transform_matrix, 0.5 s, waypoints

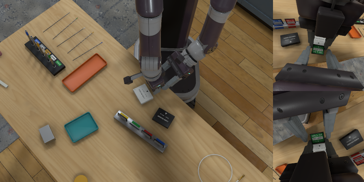R 432 -113 44, -6 9 -99, 87 50 -1, 42. L 413 -82 52, 39 -69 -61, -87 -49 0, 54. Camera 954 -171 1170, -41 -1 -91, -2 100 0
right matrix: -0.496 0.866 -0.063 0.432 0.861 0.500 0.089 -0.113 0.109 -0.010 -0.994 0.044; gripper: 0.042
left matrix: 0.301 -0.869 0.392 0.413 -0.525 -0.494 -0.693 -0.082 0.796 0.003 -0.606 0.052; gripper: 0.054

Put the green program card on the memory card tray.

right matrix: -0.178 0.984 0.005 0.477 0.980 0.177 0.092 -0.193 0.089 0.021 -0.996 0.088; gripper: 0.030
left matrix: -0.105 -0.895 0.434 0.435 -0.736 -0.223 -0.639 -0.072 0.669 -0.387 -0.635 0.092
